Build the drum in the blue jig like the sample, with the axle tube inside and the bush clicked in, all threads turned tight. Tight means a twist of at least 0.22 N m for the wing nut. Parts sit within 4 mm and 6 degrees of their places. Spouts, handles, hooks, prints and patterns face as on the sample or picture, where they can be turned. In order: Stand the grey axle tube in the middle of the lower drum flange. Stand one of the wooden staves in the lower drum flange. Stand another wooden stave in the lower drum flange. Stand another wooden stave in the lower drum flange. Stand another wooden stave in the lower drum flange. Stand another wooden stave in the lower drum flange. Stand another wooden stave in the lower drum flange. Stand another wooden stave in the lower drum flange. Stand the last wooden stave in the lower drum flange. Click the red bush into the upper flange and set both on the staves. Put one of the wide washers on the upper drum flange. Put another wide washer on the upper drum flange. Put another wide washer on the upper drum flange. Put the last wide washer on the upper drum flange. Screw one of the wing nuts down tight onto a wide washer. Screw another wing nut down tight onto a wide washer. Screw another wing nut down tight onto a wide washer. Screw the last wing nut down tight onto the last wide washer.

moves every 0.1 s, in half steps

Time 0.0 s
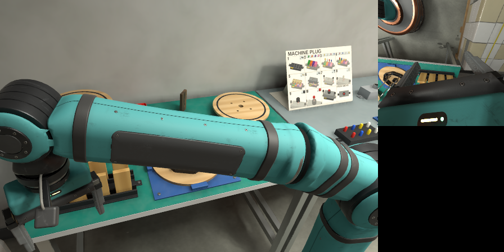C537 R450610315500600500421500439110

R504498500500500500460
R500502516500502500460
R491510540500504500460
R481520574500508500474
R470530604500510500500
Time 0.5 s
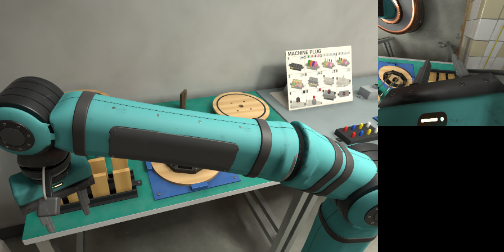C537 R448612322500600500419500441052

R464534623500512500500
R462538633500512500500
R462538635502512500500
R464538635502514502500
R464538635502514502500
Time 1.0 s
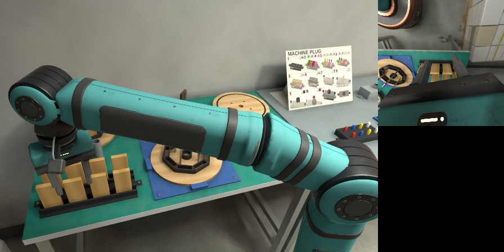C537 R440620349500600499415500448052

R462540633502514502500
R462540635502512500500
R462540635502512500500
R462540635502514500500
R462538635502514500500
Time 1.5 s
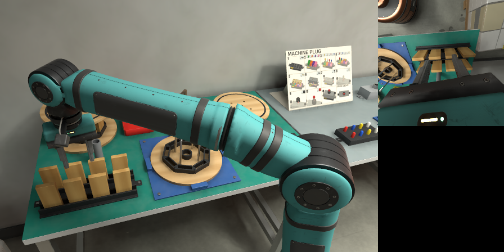C537 R432628374500600500411500455052

R462538633502514500500
R462540633500512500500
R462540633500512502500
R462540635500512502500
R464536629502514502500
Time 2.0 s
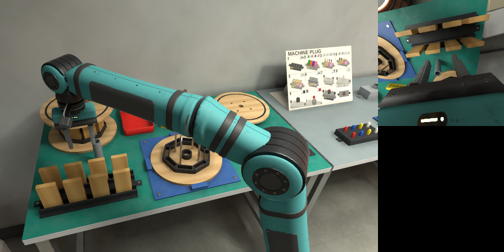C537 R423637404500600499406500465052

R468532618502512500500
R475526596502510500500
R483520572
R489512546502504500500
hold
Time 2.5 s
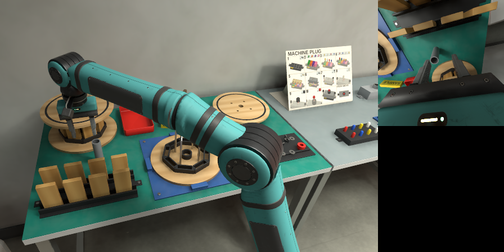C537 R418642421500600500405500470052

hold
hold
R502496500
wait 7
R504496500
R506494500
hold
hold
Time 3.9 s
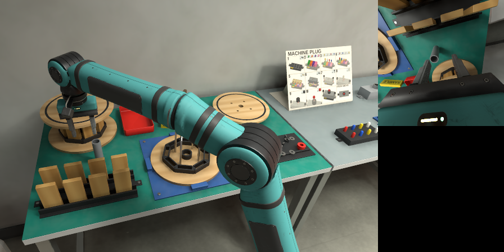C537 R418642421500600500405500470052

hold
hold
R512512508500500500494
R520530518
R531552532
R535566539
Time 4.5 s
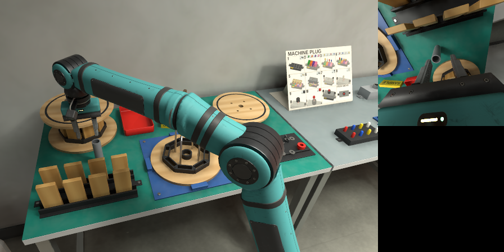C537 R420646423500600500405500470046

R529572532
R518568518
R508558506
R504542502
R504524500
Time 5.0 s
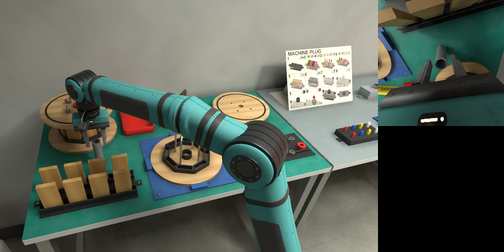C537 R424660428500600500405500470046

R504510500
hold
hold
R502498500498500502460
R502496500498500502460
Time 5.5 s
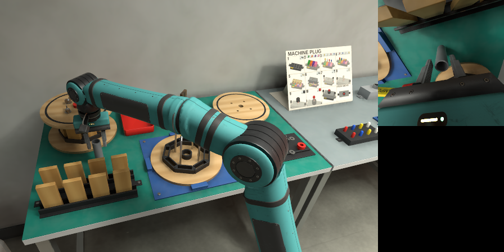C537 R424661428500600500405500470032

R502496500500500500460
R502496500500500500490
R502496500500500500490
R502498500500500500490
hold
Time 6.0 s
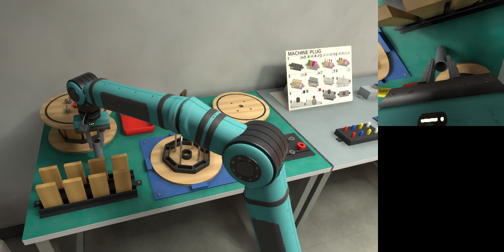C537 R424661428500600500405500470028

hold
R504496498
hold
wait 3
R504470500
R512442500
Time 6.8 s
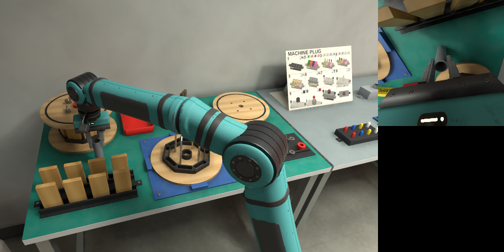C537 R424660428500600500405500470028

R544418501
R582410501
R612412502
R624414502
R628418500
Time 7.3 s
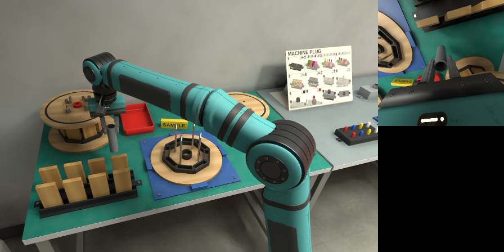C537 R441643428500600500405500470028

R626420502
R628418502
R628418502
R628418502
R628418500
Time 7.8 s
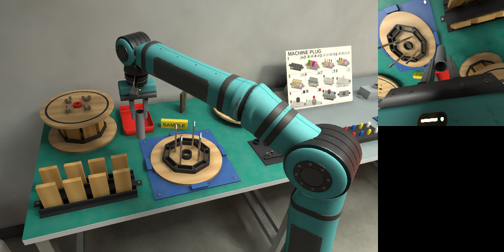C537 R464628428500600500405500470028

R628420500
R630424500
R634440500
R634468500
R614522500
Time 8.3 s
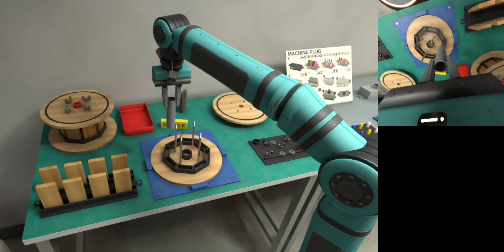C537 R493615429500600500405499470028

R586574499
R550616499
R524634498
R510642500
R502650500
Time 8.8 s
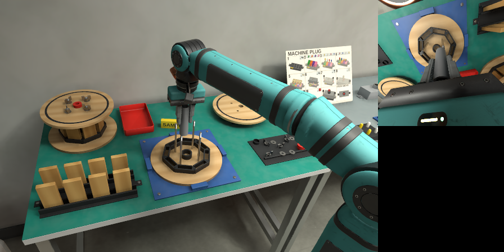C537 R501634429498600500405498470029

R502628500
R500498500502500500500
hold
hold
hold
R502498496500500500500
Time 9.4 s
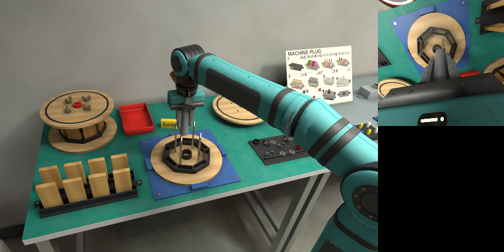C537 R501636429498600500405498470029

R502496496
R502478498
R506454500500500498500
R532440512502500498500
R568444525504500498500
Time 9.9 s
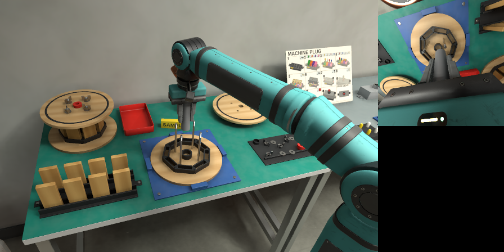C537 R504629430499600500405499470029

R599462540506500500500
R619480548508500502500
R627492552510500502500
R629498552510500502500
R629498552510500502500
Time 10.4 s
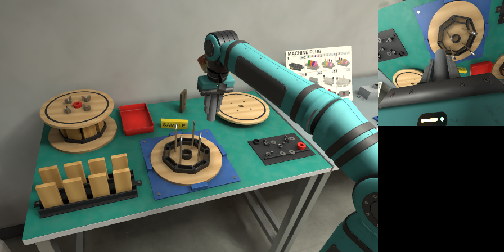C537 R527626440497600505405499470029

R629500552510500500500
R627512552510500500500
R625528550508500500500
R611554546508500502500
R595580539
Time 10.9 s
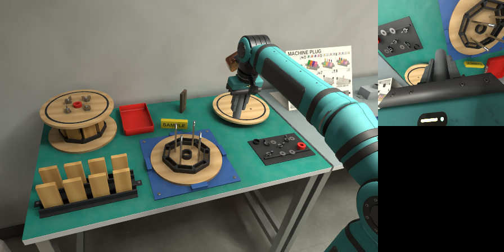C537 R550630449496599510405499470029

R570606527506500500500
R546622517
R524632508
R512634502
R504626498
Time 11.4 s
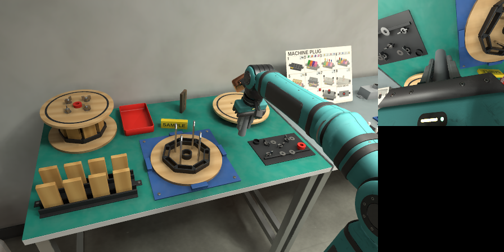C537 R560657453496599513405500470029

R500612496
R500588496
R500564498
R500538498
hold
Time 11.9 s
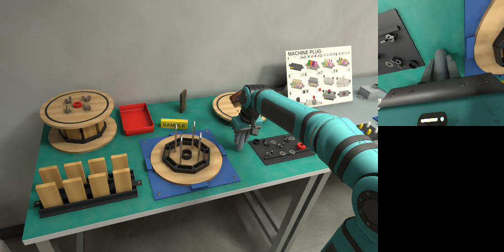C537 R560672453496599513405500470029

hold
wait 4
R498498498
R498498496
hold
hold
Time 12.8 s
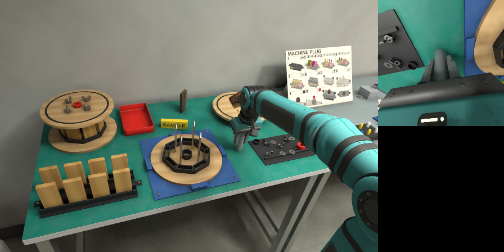C537 R559673453496599513405500470029

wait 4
R500500498
R500504498
R500510498
R500512498
R500512498
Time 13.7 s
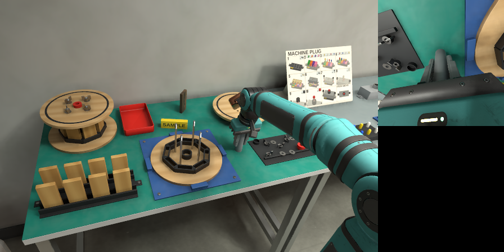C537 R559675453496599513405500470029

R500512498
R500498498
hold
hold
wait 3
R500498498500500500517
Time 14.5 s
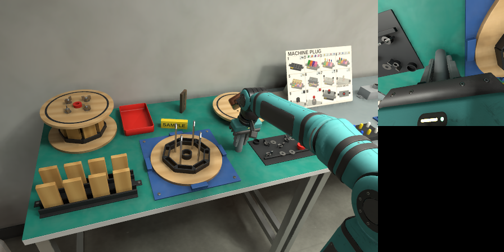C537 R559675453496599513405500470029

hold
hold
hold
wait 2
R500478498496500498500
R500460498490500498500
